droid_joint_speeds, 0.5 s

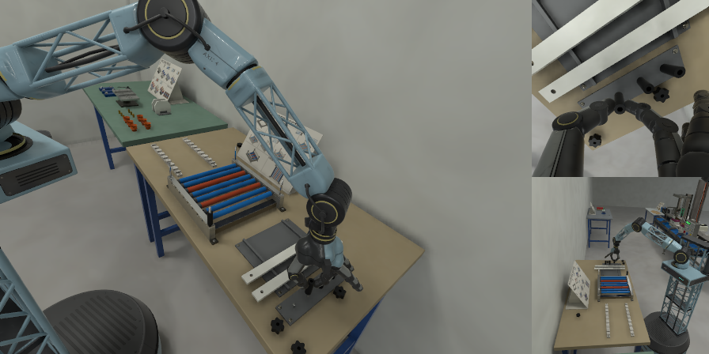R joints 55 63 -23 76 30 44 -34, 362 -766 922, 3 -5 -100, 58 -81 6, 12, tips 0 -20 175, 30 120 161, 0 15 177, -30 119 161. Torso joints 650. Base. Camera -107 -816 1519, 76 37 -53, 49 -87 10

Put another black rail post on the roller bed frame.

[-0.24, -0.35, -0.04, 0.54, 0.02, -0.15, 0.02, 1.00, 0.000, 0.002, 0.000, 0.000, -0.024, 0.016, 0.000, -0.002, 0.000, 0.000, -0.024, 0.016, 0.002, 0.000, 0.000, 0.000]
